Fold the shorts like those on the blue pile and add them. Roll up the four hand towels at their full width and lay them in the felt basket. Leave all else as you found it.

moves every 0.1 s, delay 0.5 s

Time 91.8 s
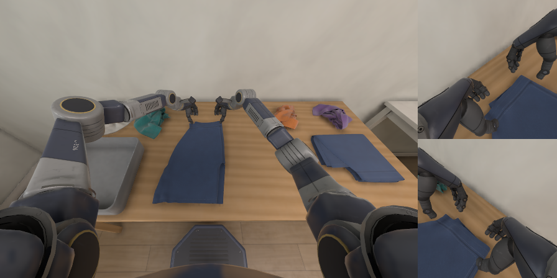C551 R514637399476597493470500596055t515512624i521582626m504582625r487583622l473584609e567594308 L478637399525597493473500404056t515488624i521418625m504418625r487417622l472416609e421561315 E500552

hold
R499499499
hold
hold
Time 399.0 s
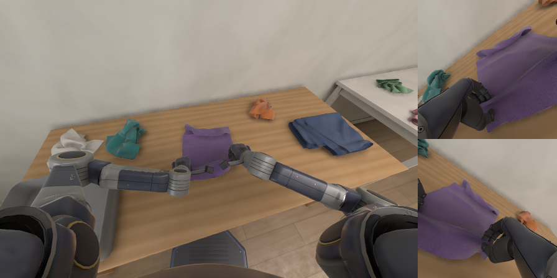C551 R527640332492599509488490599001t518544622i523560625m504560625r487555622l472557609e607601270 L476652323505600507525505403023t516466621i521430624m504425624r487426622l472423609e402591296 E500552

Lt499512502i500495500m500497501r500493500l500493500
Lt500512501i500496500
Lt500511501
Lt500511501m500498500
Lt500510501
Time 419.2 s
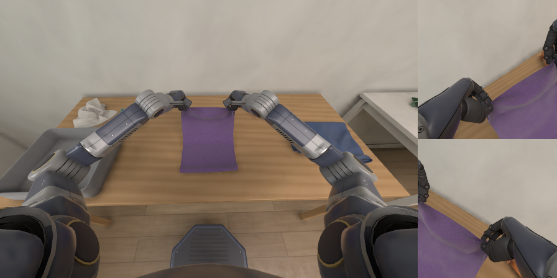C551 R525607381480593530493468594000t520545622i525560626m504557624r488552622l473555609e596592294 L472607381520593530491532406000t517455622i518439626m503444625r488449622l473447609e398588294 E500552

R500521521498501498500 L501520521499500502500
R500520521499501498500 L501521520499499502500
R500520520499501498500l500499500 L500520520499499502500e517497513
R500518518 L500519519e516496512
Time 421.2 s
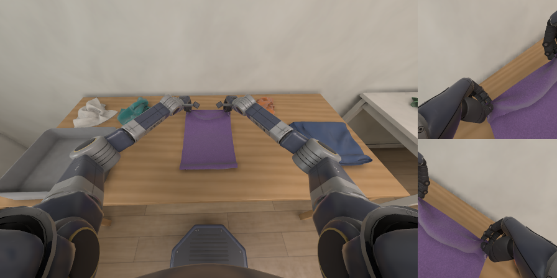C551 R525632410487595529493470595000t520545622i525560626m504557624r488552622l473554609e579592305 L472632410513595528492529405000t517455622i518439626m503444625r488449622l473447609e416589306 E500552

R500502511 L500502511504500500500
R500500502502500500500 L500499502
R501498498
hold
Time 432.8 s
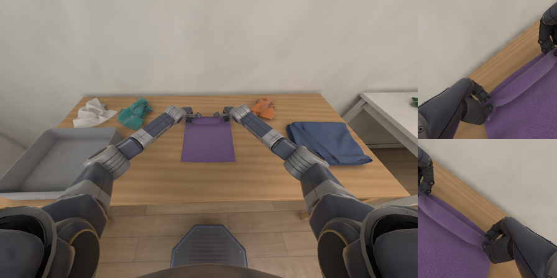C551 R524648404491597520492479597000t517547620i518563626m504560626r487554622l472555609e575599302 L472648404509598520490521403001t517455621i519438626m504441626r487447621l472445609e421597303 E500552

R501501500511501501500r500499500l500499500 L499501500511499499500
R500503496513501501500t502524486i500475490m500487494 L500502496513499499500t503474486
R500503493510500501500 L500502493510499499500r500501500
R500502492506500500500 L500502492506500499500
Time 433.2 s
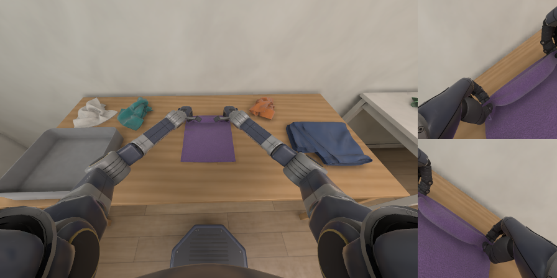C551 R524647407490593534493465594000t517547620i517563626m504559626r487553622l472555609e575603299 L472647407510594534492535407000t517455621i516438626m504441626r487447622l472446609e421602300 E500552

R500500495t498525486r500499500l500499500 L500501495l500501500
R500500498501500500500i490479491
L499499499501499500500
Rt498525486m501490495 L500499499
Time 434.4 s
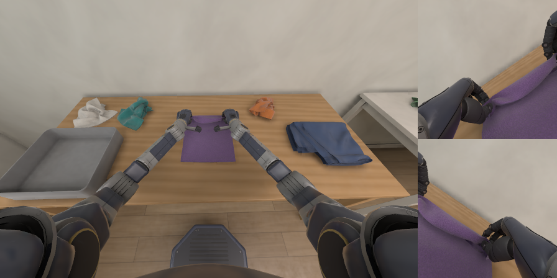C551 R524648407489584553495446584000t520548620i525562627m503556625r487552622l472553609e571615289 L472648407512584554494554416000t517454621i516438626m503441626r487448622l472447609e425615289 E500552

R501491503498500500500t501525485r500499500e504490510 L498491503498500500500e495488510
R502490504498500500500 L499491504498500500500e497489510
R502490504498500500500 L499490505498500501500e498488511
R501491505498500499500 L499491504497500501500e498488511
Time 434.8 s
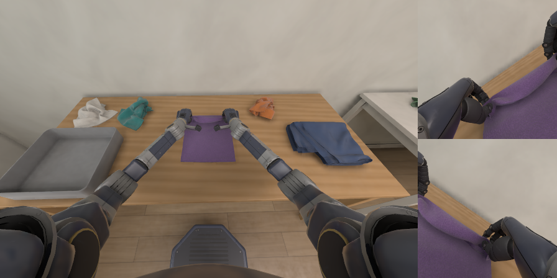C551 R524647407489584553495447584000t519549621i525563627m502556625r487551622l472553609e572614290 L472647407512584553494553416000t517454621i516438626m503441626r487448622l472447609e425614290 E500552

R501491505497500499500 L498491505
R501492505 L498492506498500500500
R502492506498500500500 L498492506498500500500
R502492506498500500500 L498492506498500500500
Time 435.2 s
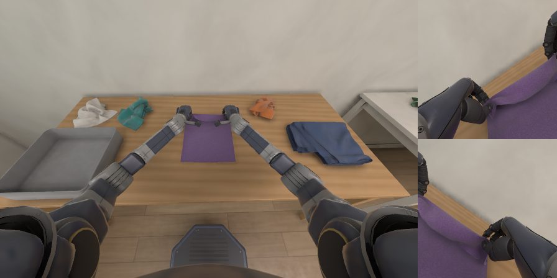C551 R525643409489586550495449586000t519549621i525563627m502556625r487550622l472552609e574609294 L472643409512586550494551414000t517454621i516438626m503441626r487448622l472447609e422608294 E500552

R502492505498500500500 L498494505498500501500
L498496502
L499498500
L499499499500499500500
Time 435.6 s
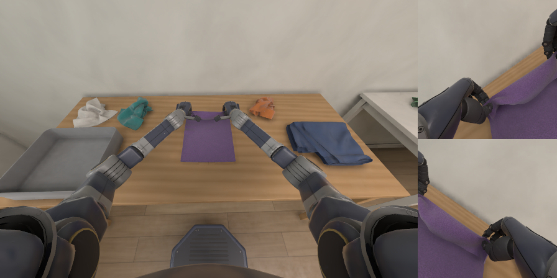C551 R525640412489588547494452588000t519549621i525563627m502556625r487550622l472552609e575605298 L472640412512588547493547412000t517454621i516438626m503441626r487448622l472447609e421604298 E500552

hold
hold
R501502497501501500500 L498502496
R501504495502501500500 L498504494502499500500
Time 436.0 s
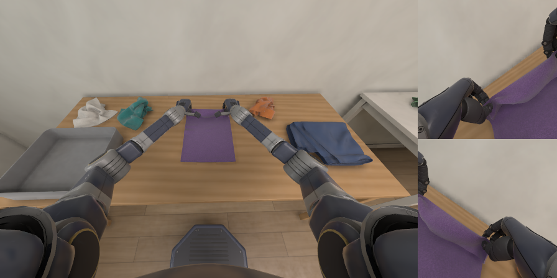C551 R525638413489589545494455589000t519549621i525563627m502556625r487550622l472552609e575601301 L472638414511589545492546411000t517454621i516438626m503441626r487448622l472447609e421600301 E500552

R501505493502500500500 L498505494503499499500
R501504493502500500500 L499504493503500499500
R501505493503500500500 L499505493502500500500
R501505493 L499506493502499500500
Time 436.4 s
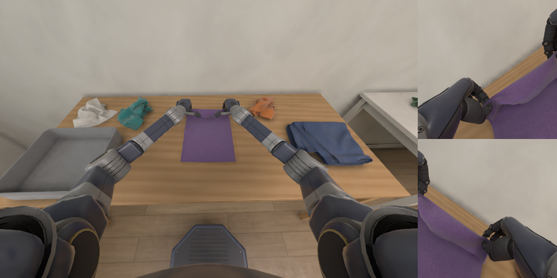C551 R525638414489589545494454589000t519549621i525563627m502556625r487550622l472552609e575601301 L472638414511589545493545411000t517454621i516438626m503441626r487448622l472447609e421600301 E500552

R501505493502501501500 L499505493503499500500
R501505493503501500500 L498506493
R501506493503500500500 L498506493502500500500
R501505493502500500500 L499505493503500499500
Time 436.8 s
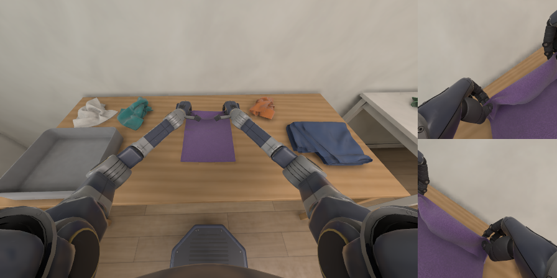C551 R525640411489587548494452587000t519549621i525563627m502556625r487550622l472552609e575604298 L472640411512587548493549413000t517454621i516438626m503441626r487448622l472447609e421604298 E500552

R501506493502501500500 L499505494503499499500
R501506494503501501500 L498506494502499500500
R501505494 L499506494
R501505494 L499504494
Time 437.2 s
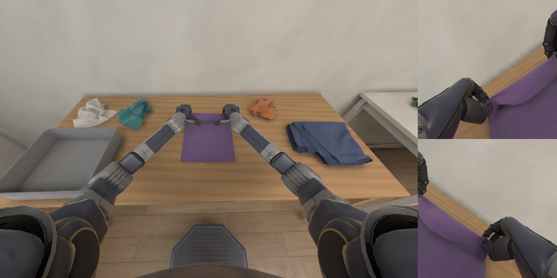C551 R525642409489585551495448585000t519549621i525563627m502556625r487550622l472552609e574609294 L472643409511586550494551414000t517454621i516438626m503441626r487448622l472447609e421608295 E500552

R501504495 L499504494
R501504494500500500500 L498504495
R501502496 L498503496
hold
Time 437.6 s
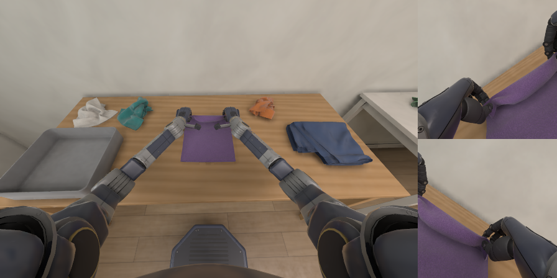C551 R525645407489584554496446584000t519549621i525563627m502556626r487550622l472552609e573613290 L472645407512584553494554416000t517454621i516438626m503441626r487448622l472447609e423612291 E500552

R501500499
hold
R501499499 L499499500i504524491
R501495501t499516491i495479492m502492496r500503500l500502500 L499495501t501483492i504521493m501509496r500498500l500498500
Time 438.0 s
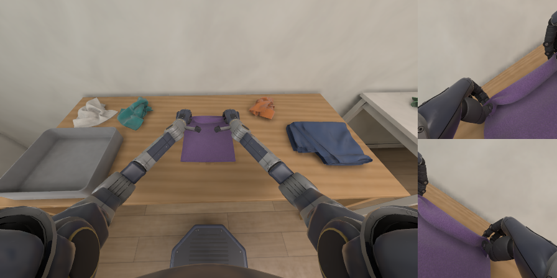C551 R525647405489584554495446584000t519549621i525563627m502556626r487550622l472552609e573615288 L472647405512584553494554416000t517454621i516438626m503441626r487448622l472447609e423614288 E500552

R501492503t497499499i496489496m502499498r500507500l499506500 L499492503t499500499i504511496m501503498r500493500l500494500
R500492501499500500500t496484503i497499498m501506499r500513501l500508500 L499492501t497513503i503501499m501497500r501492499l500491500
R500493497498500500500t496485504i498496499m501504500r500508500e507492506 L499494497499500500500t496513503i502502498r500492500l499492500e494493505
R500492495498500500500t495481503i498504499m501507500r500508500l500509500 L500493495498500500500t495517503i502495499m501492500r500491500l500491500
R499490494498500500500t498489501m501505500l500507500 L501490494498500500500t498509501i501496500m500496500r500495500l500495500
R499487494497499499500t499492500i500508500m500507500r500508500l500509500 L501487494497500501500t499508500i500493500m500494499r500493500l501493500
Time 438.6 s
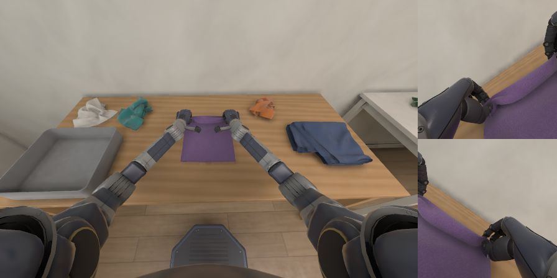C551 R525647405489584554496446584000t519549621i524563627m503556626r487550622l472553609e573615288 L472647405512584553494554416000t518454621i517438626m503441626r487448622l472446609e423614289 E500552

R500481495496499499500t500499500i501503500m500502500r500504500l501504500 L501481495496501501500t500502500i500497501m500498500r500497500l500496500
R500473497494500500500t501496500i501506500m500506500r500507500l501507500 L501473497494501500500t501505500i500494500m500494500r500493500l500493500
R499469499494500500500i500504500m500504500 L500468499494500500500
R499478499496499499500 L501478499496500501500
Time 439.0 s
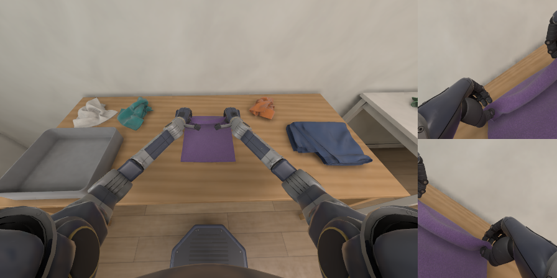C551 R525644405489585552496447585014t515533624i521561626m504562625r487561622l472561609e575613290 L471644405512585552494553415014t515468624i521439625m504438626r487438622l472437609e420612290 E500552

Lt500501500
R500498499
hold
L500499499
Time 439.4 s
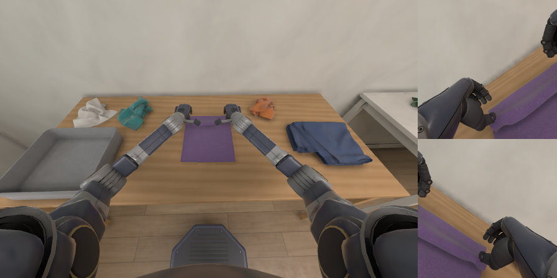C551 R525636403489588546495453588027t515525624i521567625m504568625r487568622l473570609e579608293 L471636403511588546493547412028t515475625i521432626m504432625r487432622l472430609e416606293 E500552

hold
hold
hold
hold
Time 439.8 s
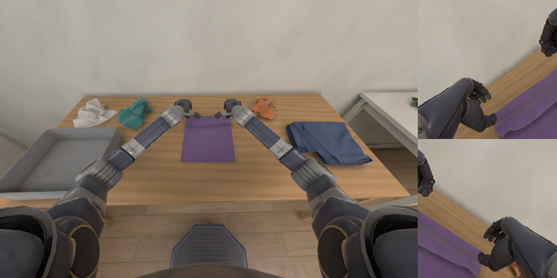C551 R525630403490590543494456590034t515522624i521571625m504571625r487572622l473573609e581604295 L472631403510590543493544410034t515478625i521429625m504429625r488428621l472426609e415603296 E500552

Lt504498500i500495501m500499500
Lt527486498i501478500m500487503r500495501l500499500
Lt547465486i503450490m500459502r498478502l497491499
Lt548447469i504440477m500440492r497457496l494479496
Lt523438456m500438478r496443483l490464486
Lt497448460i502477483m500461480r497454480l492465482
Lt485468476i501491492r498475485l495475483
Lt490487490i501493493m501491491r499490492l497487489
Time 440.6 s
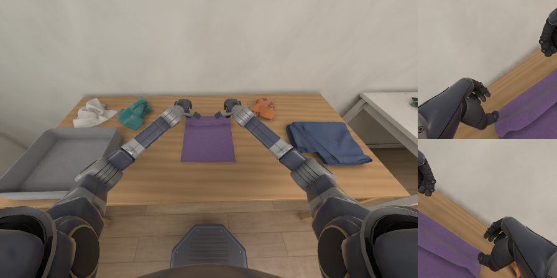C551 R525630403489590543494456590034t515522624i521571625m504571625r487572622l473573609e581604295 L472631403511590543493544410038t530471625i522416626m504422627r488425622l472426609e415603296 E500552

Lt493496498m501494493r499492492l498493493
Rt504502500i500505500m500501500 Lt497499500
Rt529516498i501523500m499513503r500505501l499501500 Lm500498498
Rt548536485i503545492m499541502r499519502l497509499
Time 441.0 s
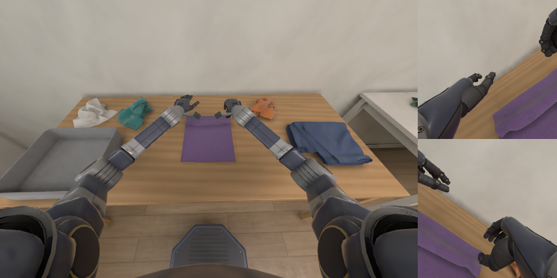C551 R525630403489590543494456590034t515522624i521571625m504571625r487572622l473573609e581604295 L472631403511590543493544410035t569410583i526363604m504357611r484369610l463392598e415603296 E500552

Rt548554468i505562476m500560492r497547494l493521496
Rt521562456i504546476m501562479r496561481l490536487
Rt493552461m501539480r496551476l491535482
Rt490529477i501507493r498528481l494528481
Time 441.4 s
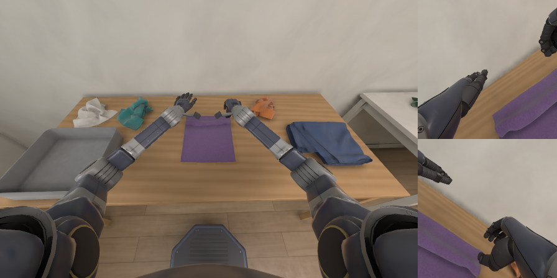C551 R525630403489590543494456590034t517523624i521574626m504572625r487572622l473573609e581604295 L472631403511590543493544410029t555396574i526357597m505347602r482355598l460378586e415603296 E500552

Rt489513490i501506493m500510490r499511490l498513488
Rt494503499r500504495l499507493
R499509498500499499500 L502508497500501501500
R496527495501498497500i500501499r500500499e496507496 L504526495500503502500e504507496
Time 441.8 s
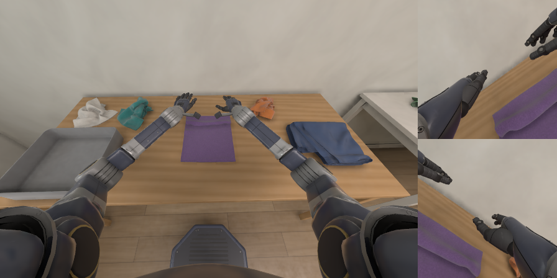C551 R525630403489590543494456590039t571583589i526636605m504638616r484626613l464602602e581604295 L472631403511590543493544410030t555396574i526357597m505347602r482355597l460377586e415603296 E500552

R495540493501497496500r500499500 L505539493501503504500e507512494
R494543493500497496500r500499500 L505542493501503505500e511514493
R496538493500498497500r500503496 L505538493500503503500e512513493
R498530494 L502530495e510511494
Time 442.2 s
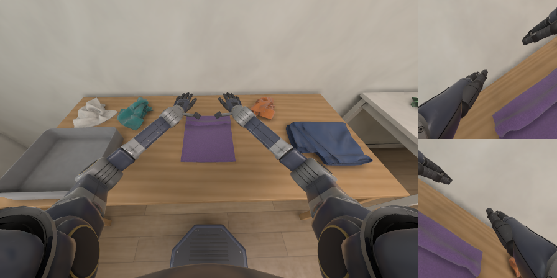C551 R525631403490590543494456590029t557604574i526643597m504652603r483644599l460622586e581604295 L472631403510590543493544410030t555396574i526357597m505347602r482355597l460377586e415603296 E500552

R500524496 L500524496e509510495
R500522496r499504495 L500523496e509509495
R500517497 L500517496e508506496
R500508498 L500508497e504502499
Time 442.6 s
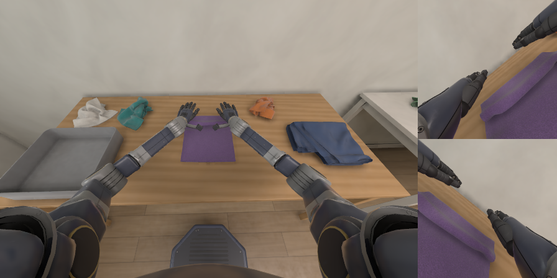C551 R522648401493590543487456589030t555604575i527643597m504653602r483639604l460623585e578609292 L474648401507590543486544411030t555396574i527357597m505347602r482355597l460377586e417608293 E500552

hold
hold
hold
hold
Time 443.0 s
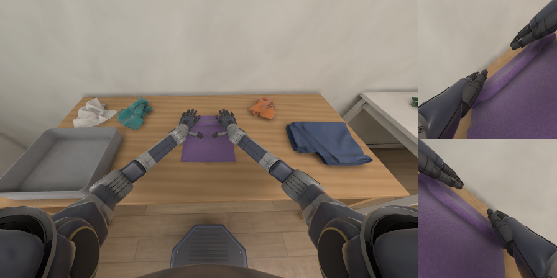C551 R522659399493590543487456589030t555604575i527643597m504653602r483642602l460623585e575613290 L474659399508590543485543411030t555396574i527357597m505347602r482355597l460377586e421612290 E500552

hold
L500498500
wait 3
R500502498 L499502499
R500506497 L499505498
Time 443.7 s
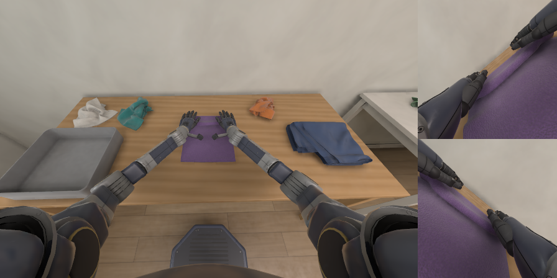C551 R522660399493590543487456589030t555604575i527643597m504653602r483642602l460623585e574614289 L474660399508590543485543411030t555396574i527357597m505347602r482355597l460377586e422613289 E500552

R500507497 L500507497
R500506497 L500507496
R500506495 L500506495
R500505493 L500505493501500501500
R500502490 L500503490
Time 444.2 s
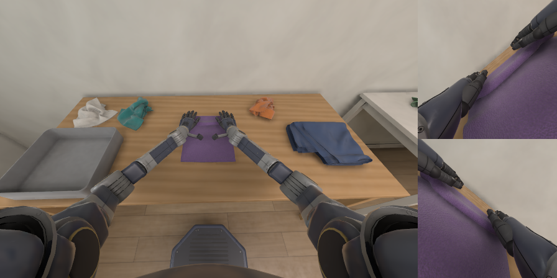C551 R522661399493590543487456589030t555604575i527643597m504653602r483642602l460623585e573614289 L474661399507590543485543411030t555396574i527357597m505347602r482355597l460377586e422613289 E500552

R500500488 L500500487500500500500
R501500486 L500499487
R500500486500499499500 L500500487
R500500487 L500500487
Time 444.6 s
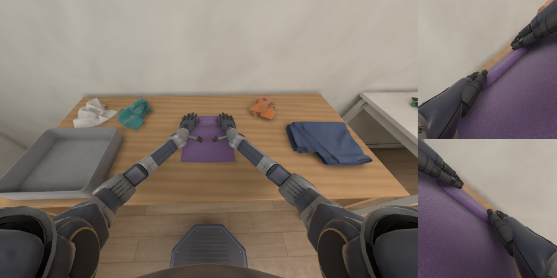C551 R522664397493590543487456589030t555604575i527643597m504653602r483642602l460623585e572616287 L474664398507590543485544411030t555396574i527357597m505347602r482355597l460377586e423615288 E500552

R500499487500500500500 L500499486
R500499487 L500499486
R500499487 L500499487
R500500486 L500499487
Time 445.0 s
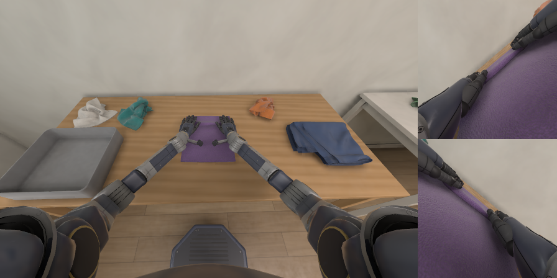C551 R522664392493590543487456589030t555604575i527643597m504653602r483642602l460623585e573618283 L474664393507590543485544411030t555396574i527357597m505347602r482355597l460377586e423618283 E500552

R500500487 L500500487e497503491
R500500487 L500500487e497503491
R500499488 L500499488e499504491
R500499492 L500499492e500502495
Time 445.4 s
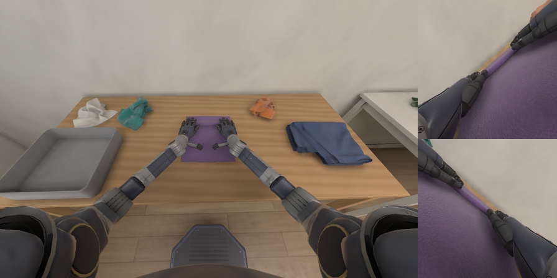C551 R522664387493590543486456589030t555604575i527643597m504653602r482642601l460623585e574621278 L474664387507590543485544411030t555396574i527357597m505347602r482355597l460377586e422621278 E500552

R500499497 Le500500499
L500500499
hold
hold
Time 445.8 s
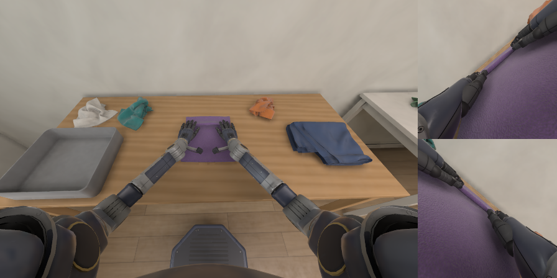C551 R522665382493590543486456589030t555604575i527643597m504653602r482642601l460623585e574624272 L474664382507590543485544411030t555396574i527357597m505347602r482355597l460377586e421623273 E500552

hold
R500487499 L500487499
R501475502 L500474502
R501470516497501501500e513482529 L499470516497498498500
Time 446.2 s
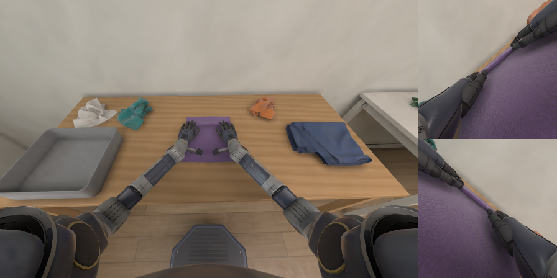C551 R522664381493590543486456589030t555604575i527643597m504653602r482642601l460623585e574624270 L474664381507590543485544411030t555396574i527357597m505347602r482355597l460377586e421623271 E500552

R501470531494503503500e511470547 L499470531494497497500
R501469539493503504500 L500470539492497497500
R501469539492503504500 L499470539492497497500e499460549
R501470535491502502500 L499470535491499498500
R501471531490500500500 L499470532490500500500
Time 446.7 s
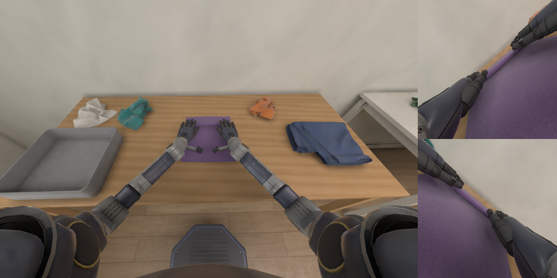C551 R523659381493590543486456589030t555604575i527643597m504653602r482642601l460623585e576623272 L474659381507590543485544411030t555396574i527357597m505347602r482355597l460377586e419622272 E500552

R501471531490499499500 L499471531490501501500
R501473529490499499500 L500474529490501501500
R500483517 L500484517494500500500
R499494504499500500500 L501494504
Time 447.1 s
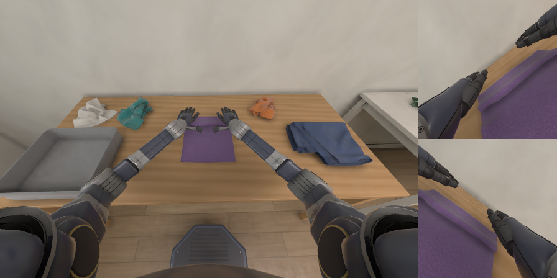C551 R523647396491594534492466594030t555604575i526643597m504653602r482642601l460623585e579609291 L473647396509594533491534406030t555396574i527357597m505347602r482355597l460377586e417608292 E500552

R500499498r500499500
Rr500503496 L500498498
R500500498500500500500
hold
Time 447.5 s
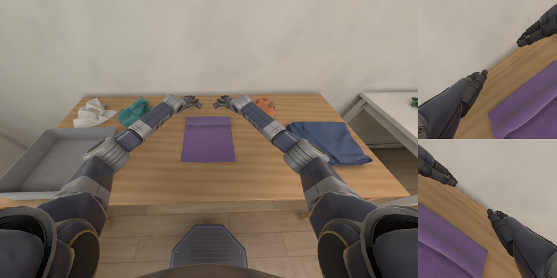C551 R523635410491598518491481598030t555604575i526643597m504653602r482642601l460623585e573592308 L473635410508598518490518402030t555396574i527357597m505347602r482355597l460377586e423590308 E500552

L500501498
hold
hold
hold
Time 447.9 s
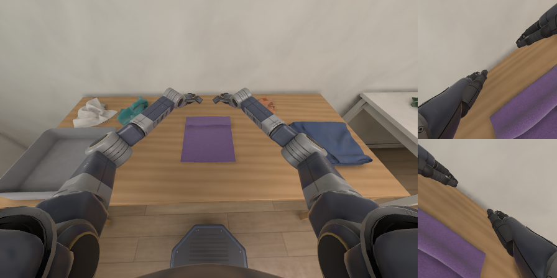C551 R523633411491598517491482598030t555604575i526643597m504653602r483640603l460623585e571590309 L473633411509598516490517402030t555396574i527357597m505347602r482355597l460377586e425588310 E500552

hold
Lt504502501i500502502
Lt519519511i498510510m500506506r501502502
Lt522548530i496522520m499517515r502509509l502503503
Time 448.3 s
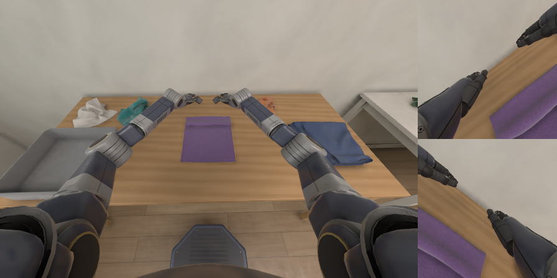C551 R523634411492598517491483598030t555604575i526643597m504653602r483642601l460623585e571590309 L473634411509598516490517402030t555396574i527357597m505347602r482355597l460377586e424588309 E500552

Lt501576544i495531523m499533520r503519515l505507508
Lt457591541i497524516m499534517r504525517l509513513
Lt444574523i498518509m500530509r504528515l509514513
Lt456544505i499508503
Lt481521497r501512505l504506505
Lt492508498
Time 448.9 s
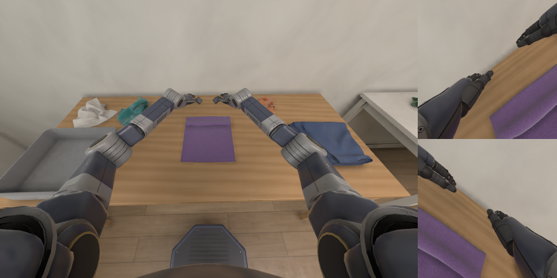C551 R523634411492598517491483598030t555604575i526643597m504653602r483642601l460623585e571590309 L473634411509598516490517402034t566405580i526362603m505350605r483356599l460377586e424588309 E500552

Rt502500500i500499501r500501498 Lt493503499
Rt516486508i499493508m500496505
Rt523459526i497485515m500485513r501496504l501498503
Rt507429542i495469523m500469520r503482512l504495506
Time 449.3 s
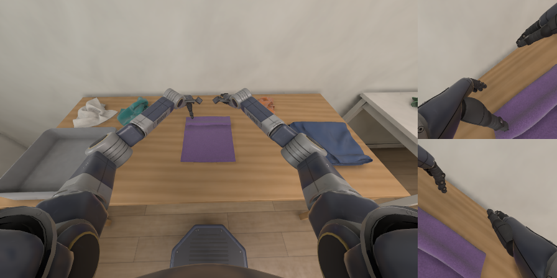C551 R523634411492598517491483598030t555604575i526643597m504653602r483642601l460623585e571590309 L473634411509598516490517402096t526505625i521393624m504392625r487388620l470393600e424588309 E500552

Rt467410543i496469520m500465518r504473516l508488512
Rt444421527m500468510r503476513l509486512
Rt452454510i499490505r502485506l507490509
Rt475475498r501491503
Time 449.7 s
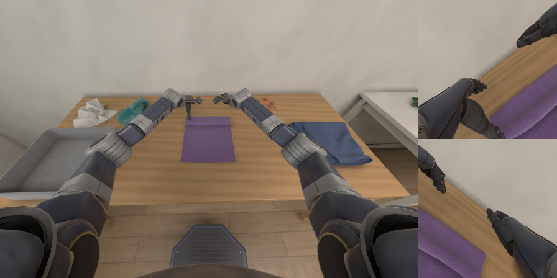C551 R523634411492598517491483598031t559601576i526642599m504653603r483641603l460623585e571590309 L473634411509598516490517402096t516512623i521394624m504393625r488393622l472397603e424588309 E500552

Rt490489497l502497502
Rt493494498l501497502
R500502501498500500500t494509500i500493501m500491500r500492500l501494504 L500502500498500500500t500488501i500512501m500508500r500508500l500506503
R500507505493500499500t496516501i500488501m500487500r500488500l501490505 L501508503493501501500t500483501i500517501m500512500r500512500l500510505
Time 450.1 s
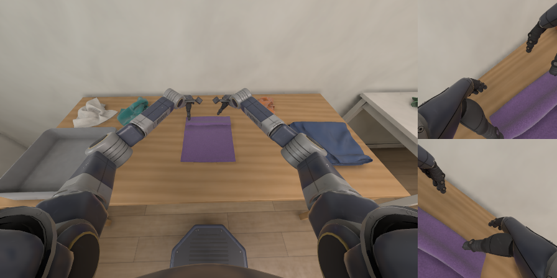C551 R523634411492598517491483598085t546512625i522609623m504615624r487616619l468613596e571590309 L473634411509598516490517402096t515512623i521394624m504393625r488393622l473397603e424588309 E500552

R500511508490499499500t499515501m500487501r500489500l500490505 L501511506490501501500t500485501i500515501m500512500r500512500l500510505
R500512509489499499500t500512500i500494499m500487501r500488500l501491504 L501512506489501501500t500488500i500513500m500512500r500512500l500512503
R499516506490500499500t500512500i500493499m500488500r500488500l500489502 L501516504490501501500t500487500i500513500m500512500r500512500l500511502
R498521501493500499500t500512500i500490500m500488500r500488500l500489501 L501524501492500501500t500487500i500512500m500512500r500512500l500513501
